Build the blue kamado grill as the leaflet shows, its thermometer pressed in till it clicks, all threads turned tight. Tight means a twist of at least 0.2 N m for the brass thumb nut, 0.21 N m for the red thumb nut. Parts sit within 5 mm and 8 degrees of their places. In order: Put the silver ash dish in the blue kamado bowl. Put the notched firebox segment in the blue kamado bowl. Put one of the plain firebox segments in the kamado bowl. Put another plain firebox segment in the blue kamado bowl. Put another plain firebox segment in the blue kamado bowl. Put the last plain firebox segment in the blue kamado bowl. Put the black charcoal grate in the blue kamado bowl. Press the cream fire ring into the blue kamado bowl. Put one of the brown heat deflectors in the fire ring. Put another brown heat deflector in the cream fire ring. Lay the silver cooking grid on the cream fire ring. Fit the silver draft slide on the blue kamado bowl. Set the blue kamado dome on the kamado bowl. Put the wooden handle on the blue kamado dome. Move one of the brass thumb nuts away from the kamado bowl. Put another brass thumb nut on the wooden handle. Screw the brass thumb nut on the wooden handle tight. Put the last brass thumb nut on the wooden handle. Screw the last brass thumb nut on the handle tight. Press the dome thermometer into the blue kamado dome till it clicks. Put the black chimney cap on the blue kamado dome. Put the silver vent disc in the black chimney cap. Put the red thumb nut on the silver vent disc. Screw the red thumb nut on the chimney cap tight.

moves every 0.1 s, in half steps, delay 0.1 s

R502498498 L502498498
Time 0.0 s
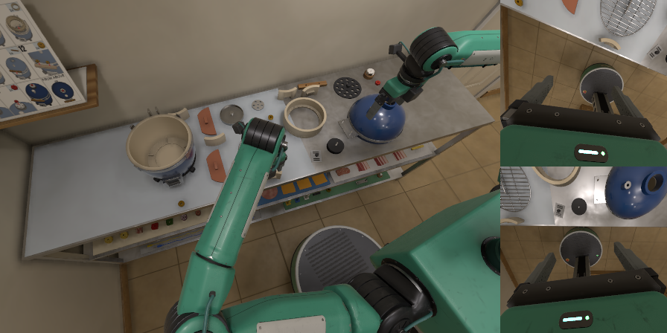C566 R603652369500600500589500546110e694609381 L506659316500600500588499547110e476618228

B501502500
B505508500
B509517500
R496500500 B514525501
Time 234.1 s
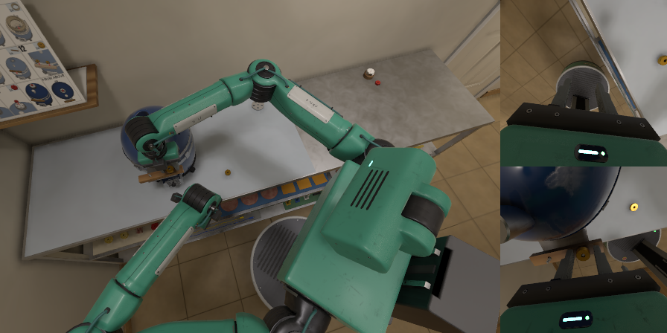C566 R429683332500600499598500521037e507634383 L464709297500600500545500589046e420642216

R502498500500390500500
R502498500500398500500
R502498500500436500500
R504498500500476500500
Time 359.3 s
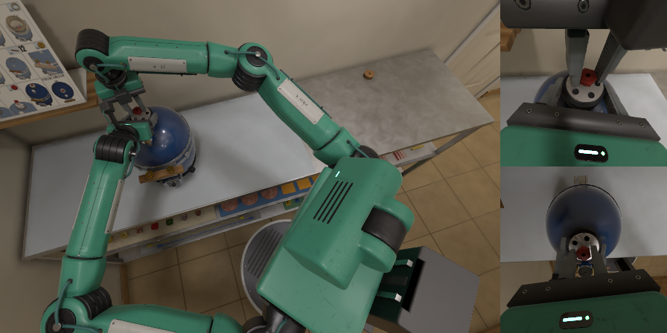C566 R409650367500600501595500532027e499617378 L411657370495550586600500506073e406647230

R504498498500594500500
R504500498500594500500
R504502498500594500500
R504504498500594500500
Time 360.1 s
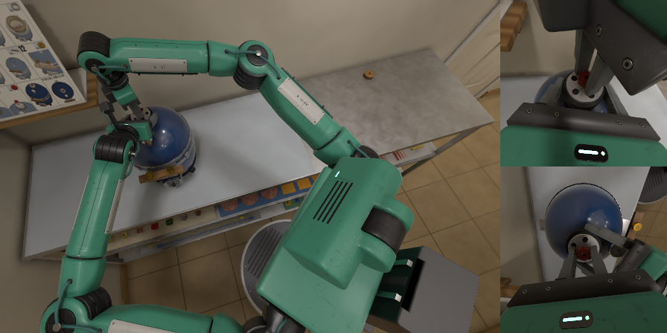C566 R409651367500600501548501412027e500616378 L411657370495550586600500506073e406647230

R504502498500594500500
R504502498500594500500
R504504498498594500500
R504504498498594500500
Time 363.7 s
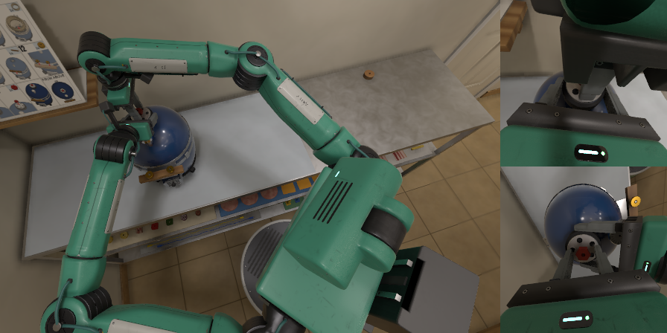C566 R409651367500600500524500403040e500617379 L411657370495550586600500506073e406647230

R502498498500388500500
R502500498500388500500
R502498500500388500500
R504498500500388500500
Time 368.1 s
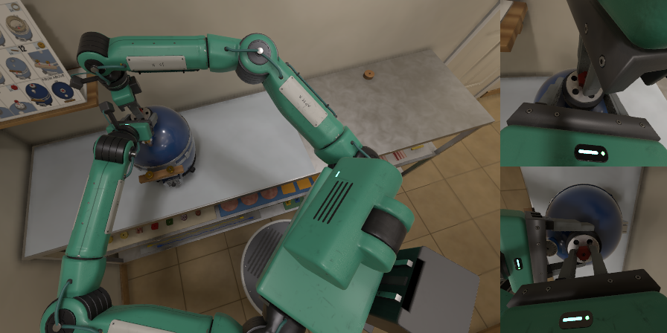C566 R409651367500600501460499592026e502608375 L411656370495550586600500506073e406647230

R502498498500454502514
R502496498500408500500
R504496500500388500500
R502498500500388500500
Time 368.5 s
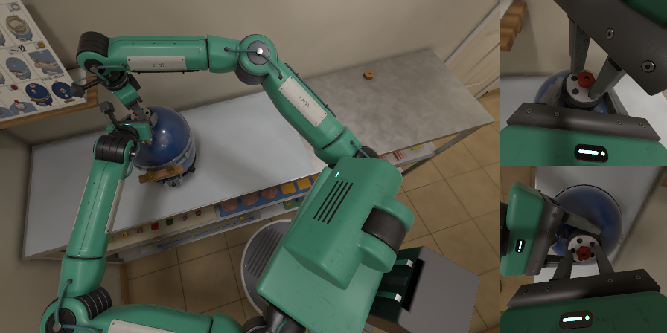C566 R409651367500600501425500566040e502609376 L411657370495550586600500506073e406647230

R502500502500390500500
R502500500500388500500
R504498500500388500500
R504498498500390500500
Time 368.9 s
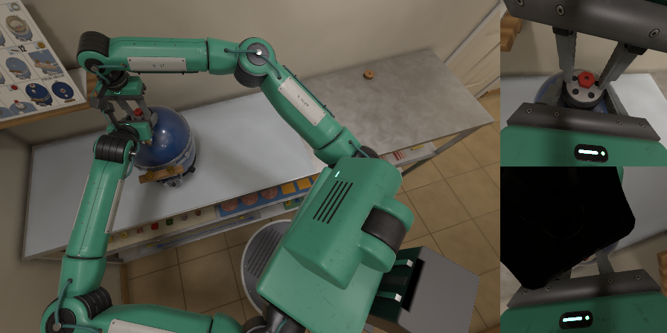C566 R409651367500600500401500489040e501612377 L411657370495550586600500506073e406647230

R504498498500390500500e492508496
R504498498500388500500
R502498498500388502500
R502500500500388500500
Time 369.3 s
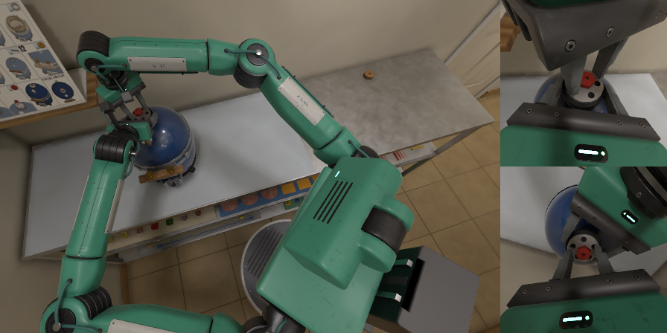C566 R409651367500600500440500420040e501614377 L411657370495550586600500506073e406647230

R504498500502388500500
R504496498500388500500
R504498498500390500500
R502498500500390500500
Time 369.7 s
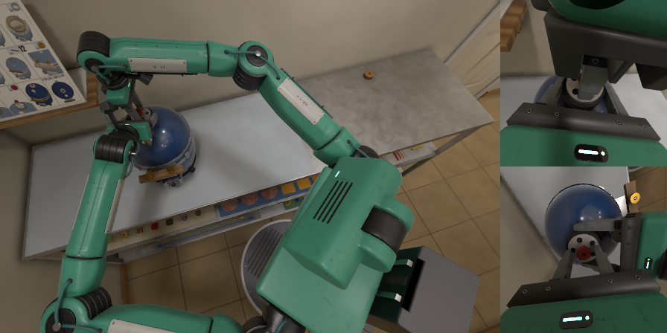C566 R409651367500600500509500400040e500616378 L411657370495550586600500506073e406647230

R502498500500388500500
R504498498500388500500
R504498498500388500500
R504498498500390500500
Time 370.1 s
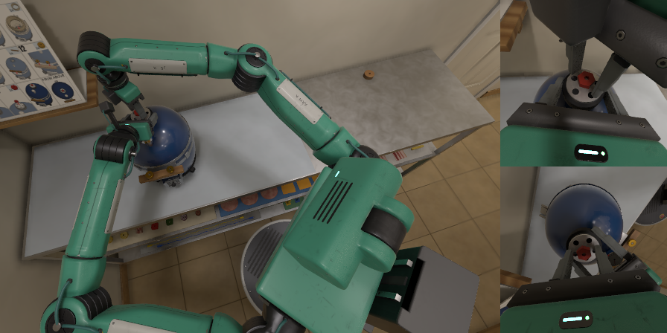C566 R409651367500600501585500447040e499618379 L411657370495550586600500506073e406647230

R504500498500390500500
R504500500500388500500
R502498500500388500500
R502496500500396500500
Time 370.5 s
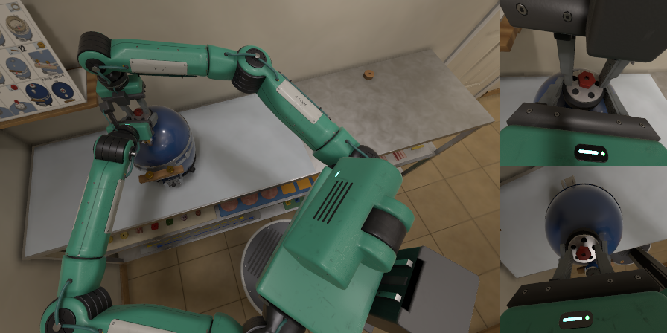C566 R409652367500600500599500516040e499620379 L411657370495550586600500506073e406647230

R504496498500434500500
R504498498
hold
hold
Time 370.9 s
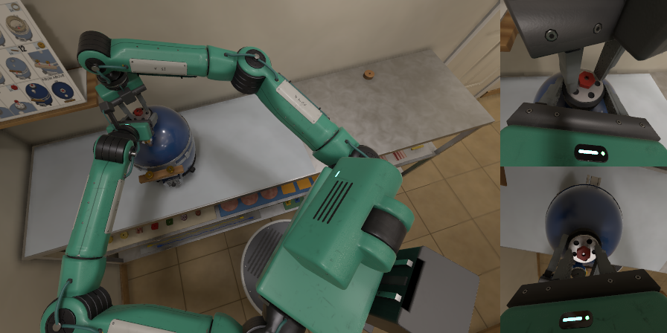C566 R409651367500600500579500562040e499621379 L411657370495550586600500506073e406647230

R504498498500546500460
R504498498500590500500e498492492
R504498498500608500500
R502498500500610502500
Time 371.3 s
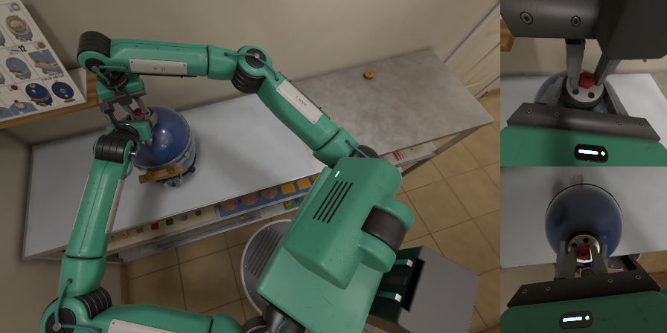C566 R409651367500600500594499533027e499620379 L411657370495550586600500506073e406647230

R502498500500610502500
R504498500500610500500
R504498498500610500500
R502496498500610500500
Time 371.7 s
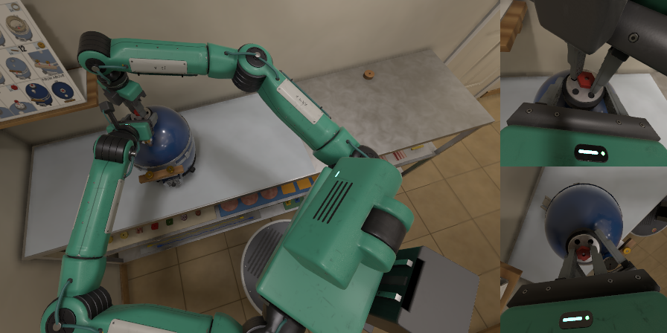C566 R409652367500600500584500445026e499618379 L411657370495550586600500506073e406647230

R502496498500610500500
R502498500500610502500
R504498500500610502500
R504496500500610500500
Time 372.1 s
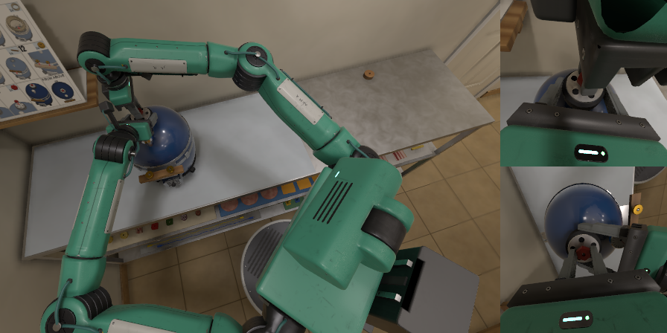C566 R409652367500600500518500402026e500617378 L411657370495550586600500506073e406647230

R504496498500610500500e496488488
R502498498500610500500
R502498498500610500500
R502496500500610502500
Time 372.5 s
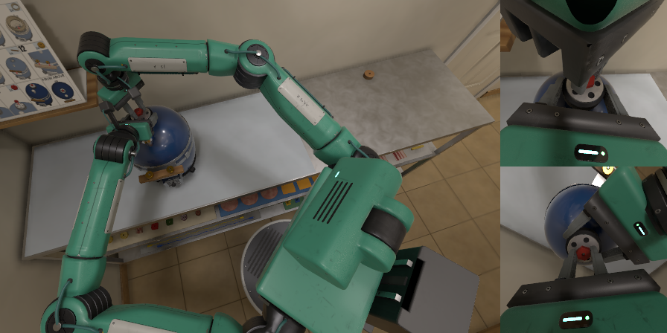C566 R409652367500600500441501420026e500615378 L411657370495550586600500506073e406647230

R502496500500610502500
R504496500500610500500
R504498498500610500500
R502498498500610502500
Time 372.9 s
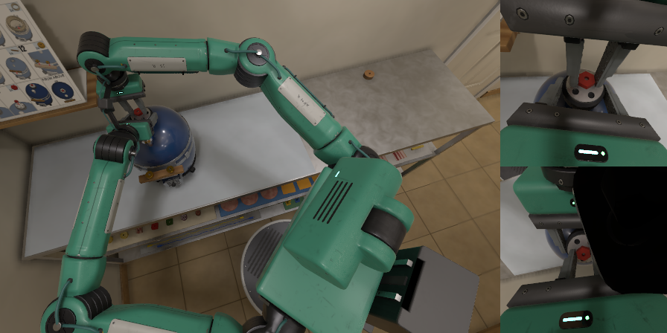C566 R409652367500600500401501488026e501613377 L411656370495550586600500506073e406647230

R502496498500610502500
R502496500500610500500
R504496500500610500500
R504498500500602502500
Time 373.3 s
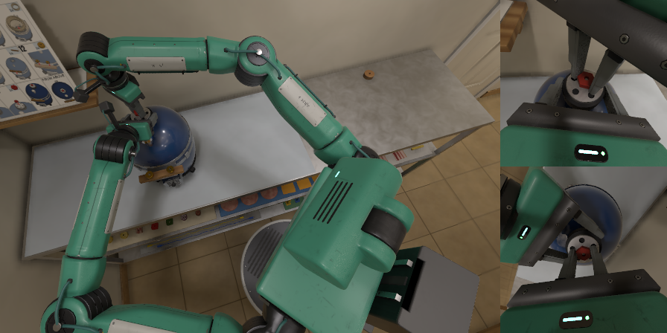C566 R409651367501600501417500556026e501611376 L411656370495550586600500506073e406647230

R504496500500564502500
R502496498
R502496498500504500500
hold
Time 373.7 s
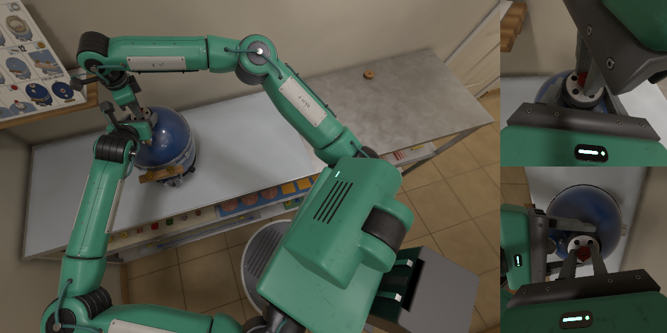C566 R409651367500600501453500588026e502609375 L411656370495550586600500506073e406647230

R502498500500492502513
R504498500500454502500e494504498
R504498500500414500500
R504498500500392500500
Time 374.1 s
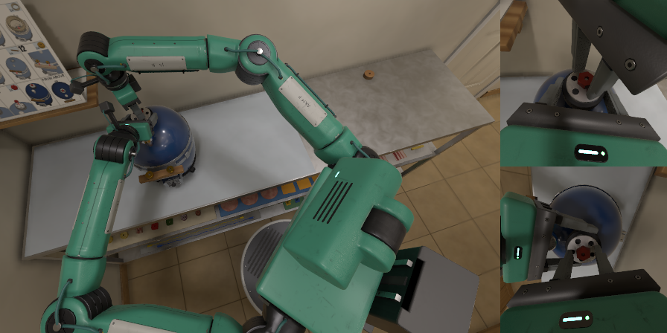C566 R409651367500600501434500575039e502609375 L411657370495550586600500506073e406647230

R502500500500388500500
R504500500500388500500
R504500498500390500500
R504498498502390500500
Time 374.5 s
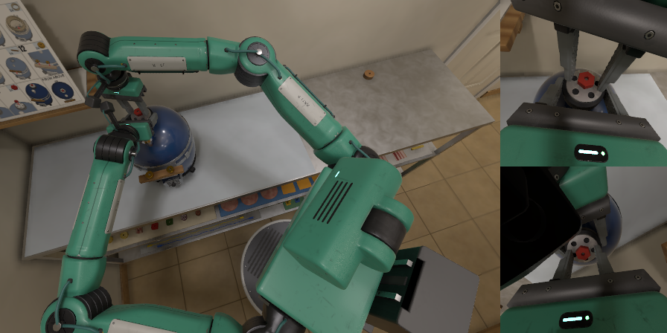C566 R409652367500600500401500513039e501612377 L411657370495550586600500506073e406647230

R502498498502388500500
R502498498500388500500
R504498498500388500500
R504498500500388500500
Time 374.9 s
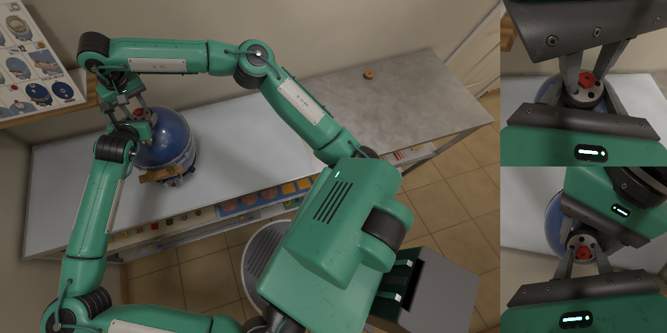C566 R409652367500600500430500429039e500614377 L411657370495550586600500506073e406647230

R504498500500388500500
R504498498500388500500
R504498498500388500500
R502498500500390500500e492506494
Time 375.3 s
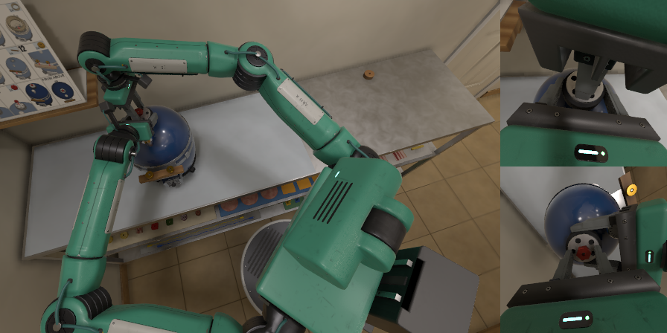C566 R409652367500600500506500400039e500617378 L411657370495550586600500506073e406647230

R502498500500390500500
R504498498500388500500
R504500498500388500500
R502498500500388500500
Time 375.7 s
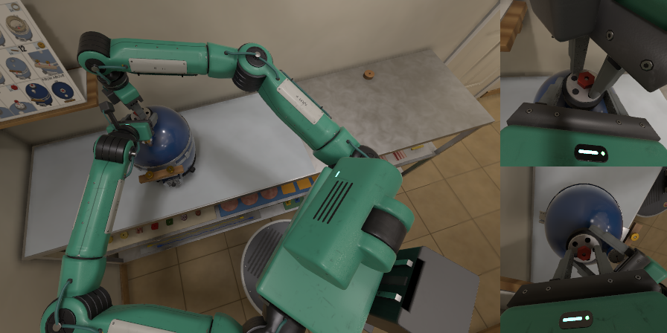C566 R409652367500600500577500436039e499618379 L411657370495550586600500506073e406647230

R504498498500388500500
R504498498500390500500
R504498500500390500500
R504498498500388500500
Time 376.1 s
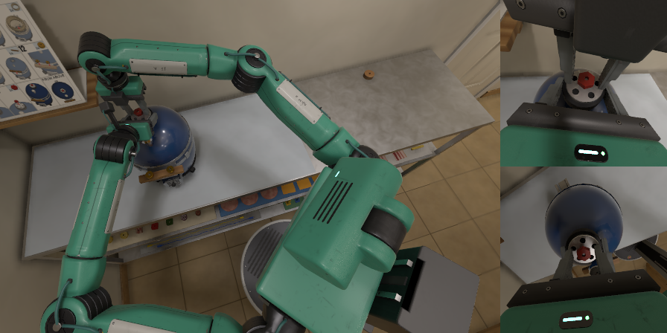C566 R409652367500600500599500513039e499620379 L411657370495550586600500506073e406647230

R502498498500396500500
R502498500500434500500
hold
R504498498500496500500
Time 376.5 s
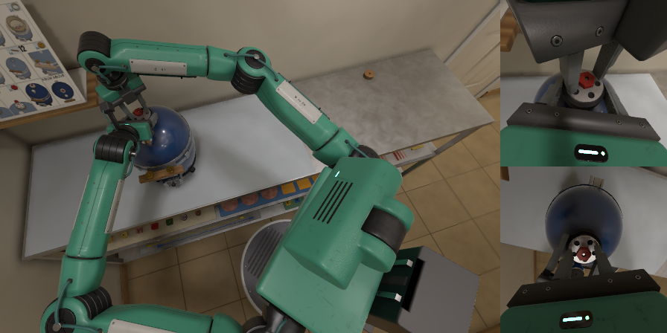C566 R409652367500600500575500566039e498621379 L411657370495550586600500506073e406647230

hold
R504498498
R504498498500508500460
R504498500500548500500
R504498500500588502500
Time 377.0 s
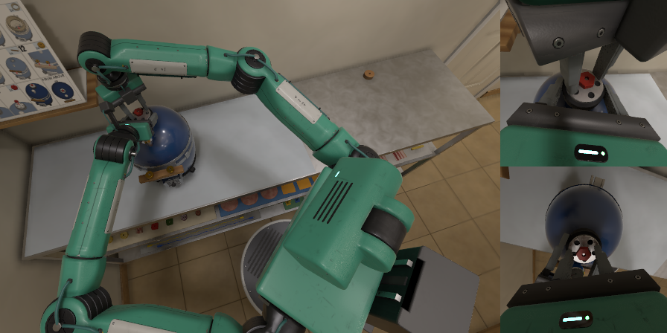C566 R409652367500600500575500566038e498621379 L411657370495550586600500506073e406647230

R504498500500608502500
R502498498500612500500
R502498498500614500500e496490490
R502498498500614500500
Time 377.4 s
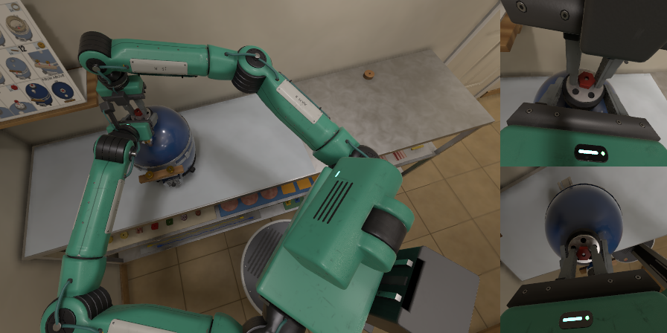C566 R409652367500600500600500499026e499620379 L411657370495550586600500506073e406647230

R504498498500614502500
R504498500500614502500
R502498500500612500500
R502498500500612500500
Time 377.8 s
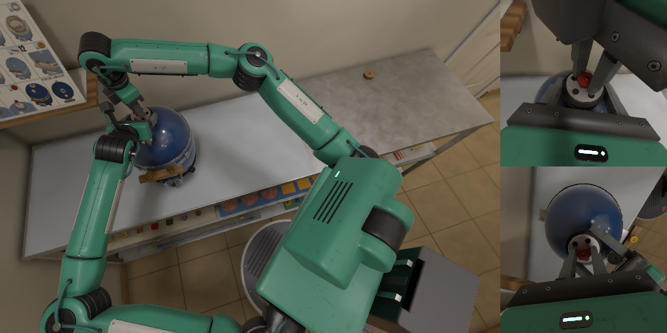C566 R409652367500600500566500425026e500618379 L411657370495550586600500506073e406647230

R502496498500614500500
R502496498500614502500
R502498500500612502500
R502498500500612500500
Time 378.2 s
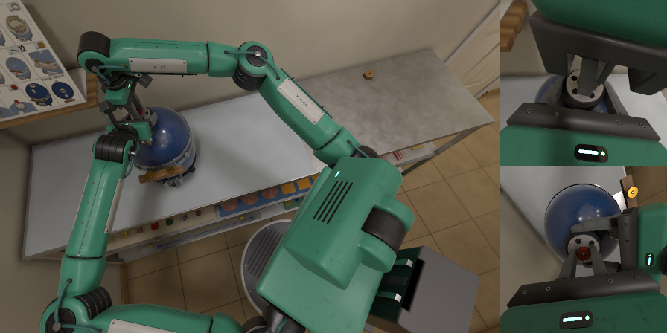C566 R409652367500600500499500400026e500616378 L411656370495550586600500506073e406647230

R502498500500614500500
R502496500500614500500e498490488
R504496500500614502500
R504496500500614502500
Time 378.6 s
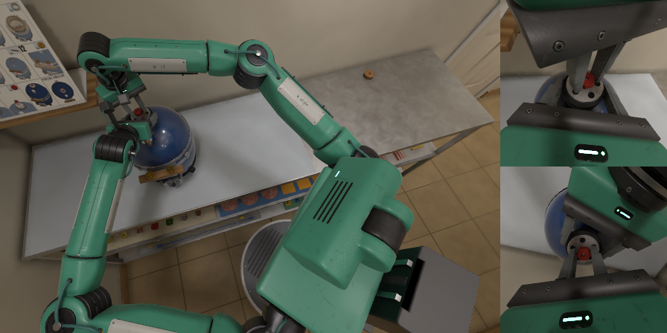C566 R409652367501600500418500442026e500614378 L411657370495551586600500506073e406647230

R502498500500612500500
R502498500500612500500
R502496500500614500500
R502496500500614502500
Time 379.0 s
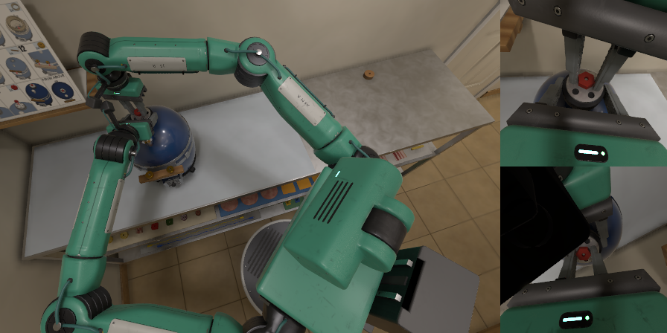C566 R409652367500600500402500522026e501612377 L411657370495550586600500506073e406647230

R504496500500612502500
R504498500500606500500
R502496500500568500500
hold
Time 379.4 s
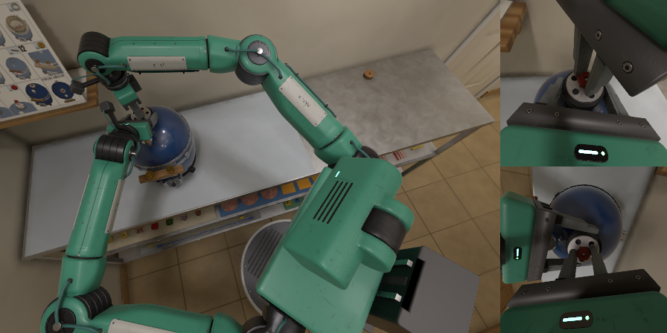C566 R409652367500600500449500586026e502610376 L411656370495550586600500506073e406647230

hold
hold
R504498500500454500514
R504498500500410500500
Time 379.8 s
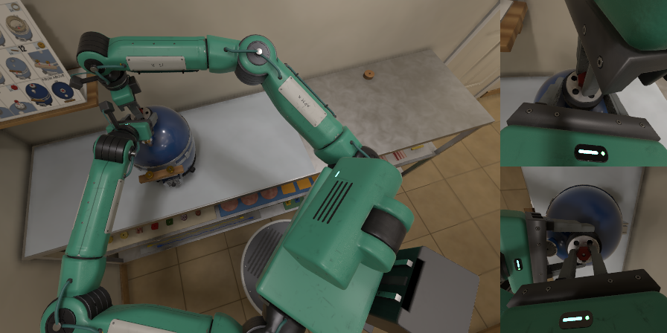C566 R409652367500600500459500591026e502609375 L411656370495550586600500506073e406647230

R504498500500392500500e494510498
R504500498500390502500
R504498498500390502500
R504498498502390500500
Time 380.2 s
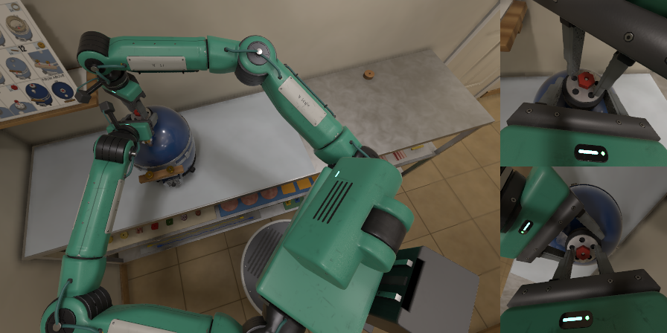C566 R409652367500600500408500540040e502611376 L411657370495550586600500506073e406647230

R504500498502390500500
R502500498500390500500
R502498500500390500500
R504498498500390500500
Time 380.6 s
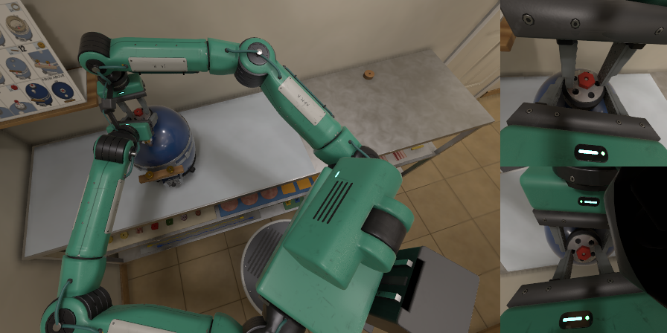C566 R409652367500600500408500461040e501613378 L411657370495550586600500506073e406647230

R504498498500390500500
R504498500500390500500
R502498500502390500500
R504498498500390500500
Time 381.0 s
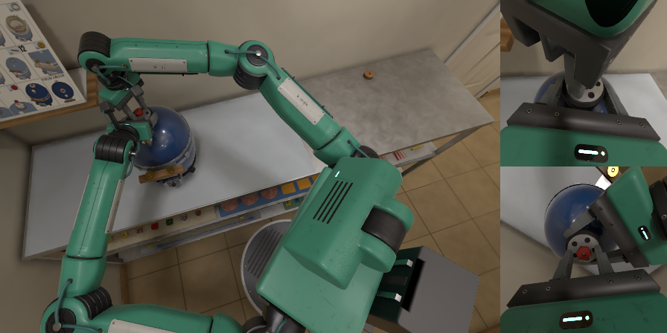C566 R409652367500600500465500406040e500616378 L411657370495550586600500506073e406647230

R504498498500390500500
R504498500500390500500
R504498498500390500500
R502498498500390500500
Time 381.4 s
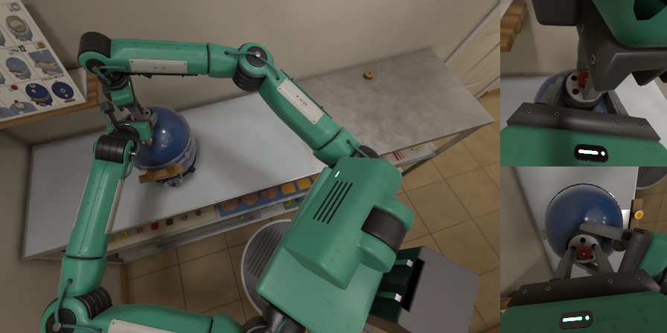C566 R409652367500600500545500411040e500618379 L411657370495550586600500506073e406647230

R502498498500390500500
R504498500500390500500
R504498500500390500500e496504496
R504498500500390500500
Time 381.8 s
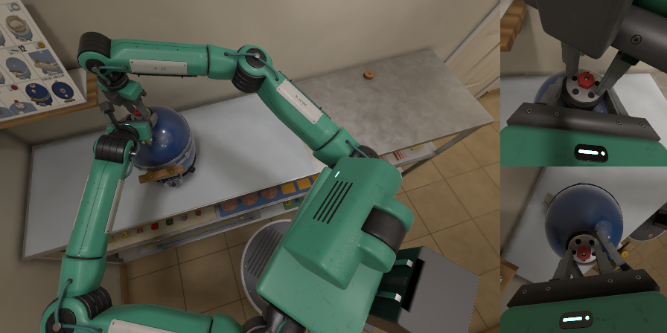C566 R409652367500600501596500471040e499620379 L411657370495550586600500506073e406647230

R504498498500390500500
R504498498500396500500
R502498498500434500500
hold
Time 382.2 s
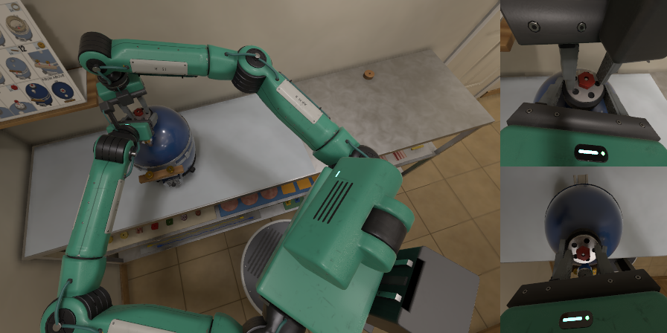C566 R409652367500600500587500549040e499620379 L411657370495550586600500506073e406647230

hold
hold
R504498500500544500460
R504498500500590500500
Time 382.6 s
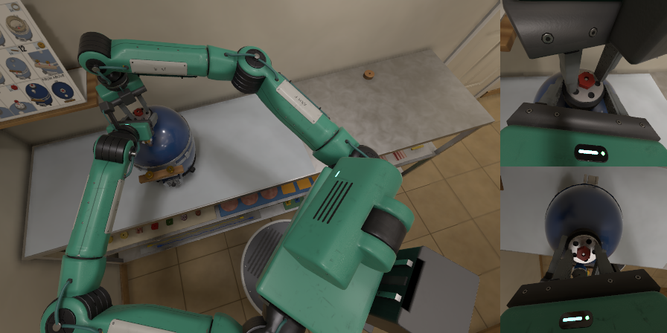C566 R409652367500600500582500558040e499621379 L411657370495550586600500506073e406647230

R504498500500608502500
R504498500500610502500
R504496498500610500500
R502496498500610500500
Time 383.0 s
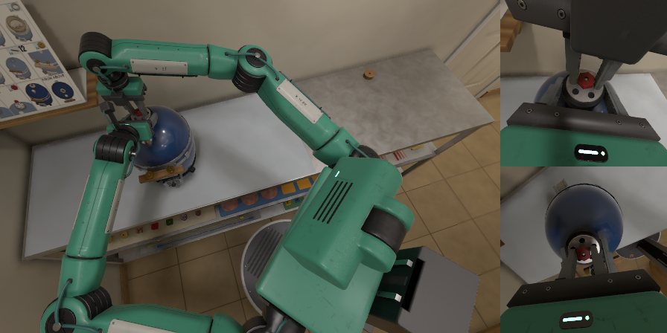C566 R409652367500600500599500489026e499620380 L411657370495550586600500506073e406647230

R502498498500610500500
R504498500500610500500
R504498500500610502500e498490494
R504496500500610502500
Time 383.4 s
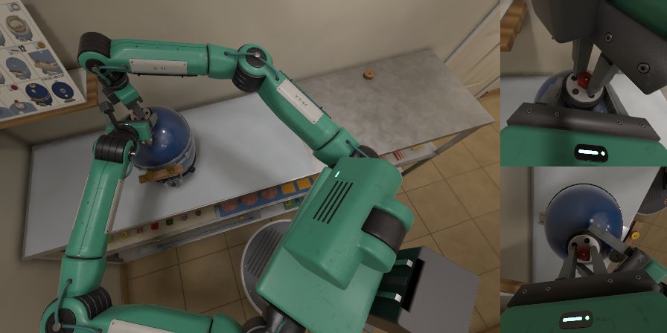C566 R409652367500600500560500420026e499618379 L411657370495550586600500506073e406647230

R504496498500610500500
R502496498500610500500
R502498500500610500500
R502498500500610502500
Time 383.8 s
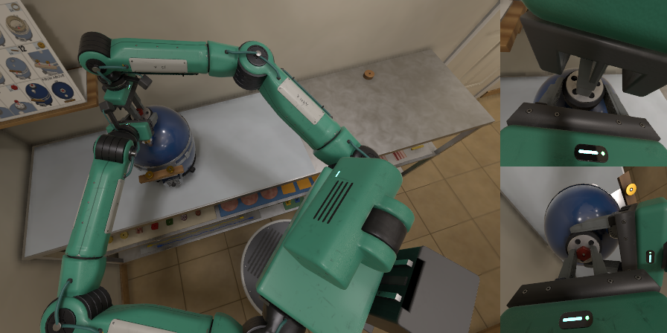C566 R409652367500600500483500401026e500616378 L411656370495550586600500506073e406647230

R504496500500610502500
R504496500500610500500
R502496500500610500500
R502496500500610500500
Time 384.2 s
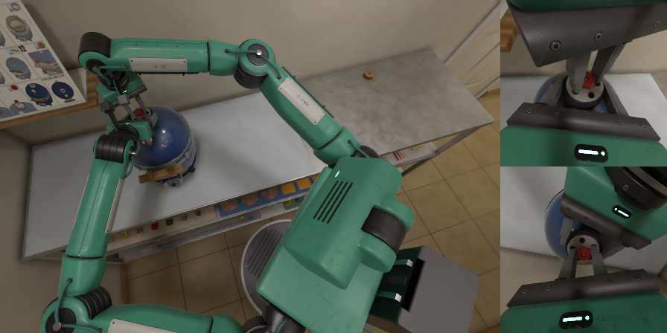C566 R409652367500600500417500445026e501614378 L411656370495550586600500506073e406647230

R502496500500610500500e498488488
R504496500500610502500 L504498498
R504496500500610502500
R504496498500610500500
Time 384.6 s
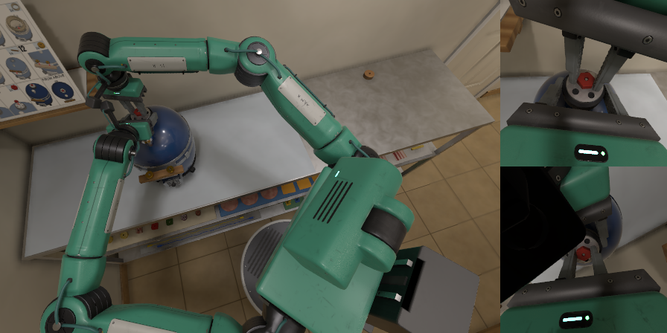C566 R409652367500600500403500523026e501611377 L411656370495550586600500506073e406646231

R502496500500610500500
R502496498500602500500
R502496500500566500500
R504496500
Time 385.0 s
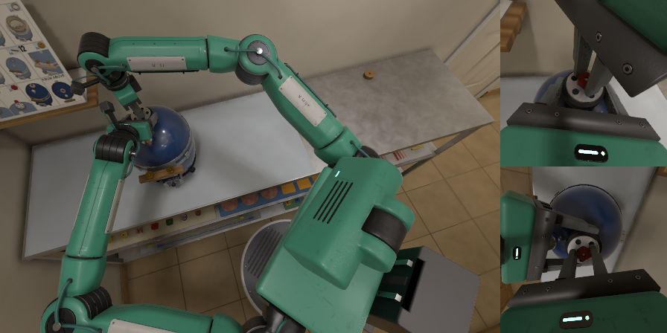C566 R409652367500600500448500585026e502609376 L411657370495550586600500506073e406647230

R504496500
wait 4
R504494500
hold
hold
R504494500500456502514
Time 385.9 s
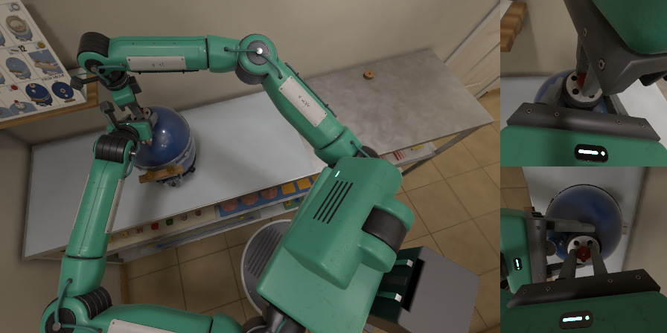C566 R409652367500600500457500590026e502609376 L411656370495550586600500506073e406647230

R504496500500410502500
R504498498500392500500
R502500496502390500500
R502498496502390500500
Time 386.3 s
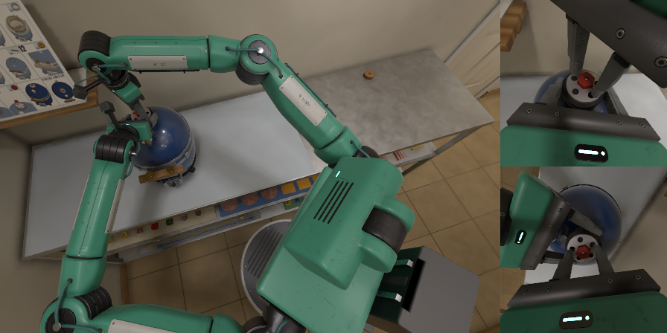C566 R409651367500600500418500557040e502611377 L411657370495550586600500506073e406647230

R504500500500390500500
R504500500500390500500
R502498500500392500500
R502498498502392500500
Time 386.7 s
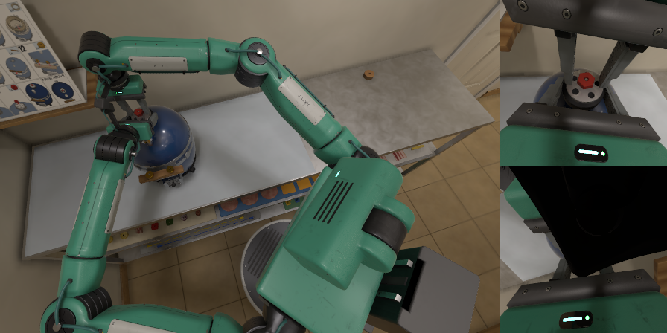C566 R409652367500600500402500479040e501613378 L411657370495550586600500506073e406647230

R502498498502390500500
R504498498500390500500
R504498498500390500500
R504498500500390500500e494508496
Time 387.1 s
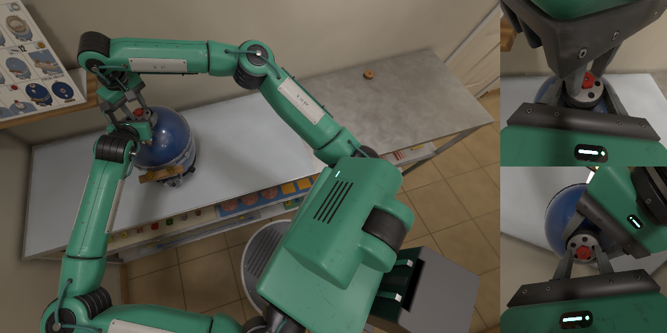C566 R409651367500600501448500415040e500616378 L411657370495550586600500506073e406647230

R504498500500392500500
R502498498500392500500
R502500498500390500500
R504498498500390500500
